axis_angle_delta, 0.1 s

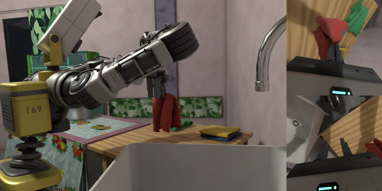R 333 -217 292, 0 -1 -100, 28 96 -1, 39. L 624 -13 246, 37 2 -93, 91 19 36, 4. Base. Camera -309 -838 400, 68 72 -12, 72 -69 -5

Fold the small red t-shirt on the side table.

right position: 0.0 0.0 0.0
left position: 0.0 0.3 0.0; rotation: -0.35 0.03 0.94 8.6; gripper: 0.1
base: 0.0 0.0 0.0
